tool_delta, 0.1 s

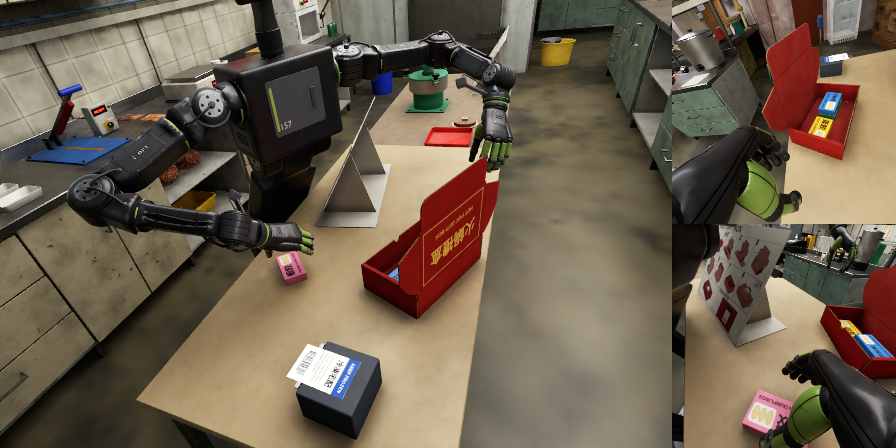R -213 597 797, -15 89 43, 94 -1 34, 82, tips 15 -2 125, 21 95 126, 4 96 125, -12 97 122, -28 97 106. L 306 490 935, -35 94 0, -3 -1 100, 42, tips 15 -18 124, 21 -75 126, 4 -75 126, -13 -75 122, -28 -78 110. Base. Camera 1455, -8 56 82, 99 14 0

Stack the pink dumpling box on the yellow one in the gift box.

R484499531500500500484t500510499i500490499m500488500r500488500l500492503 L500500500500500500501t500501500i500500500m500500500r500500500l500500500 B500500500
